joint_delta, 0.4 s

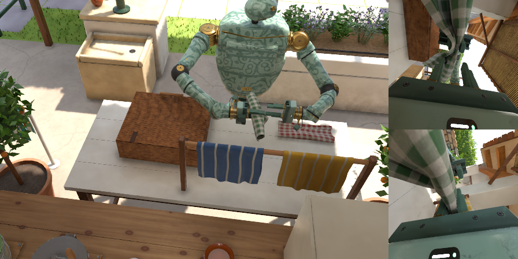R joints 86 26 -97 81 0 43 -32, 524 73 275, -1 100 1, 1 -1 100, 15. L joints 45 41 -35 95 155 -71 37, 487 105 275, 1 -100 1, 0 1 100, 40. Torso joints 360. Base. Camera 1771 -70 1474, -67 -10 -73, -14 99 0

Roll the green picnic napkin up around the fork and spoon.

R501500500499500501500495 L470515573490510407533500 B500500500
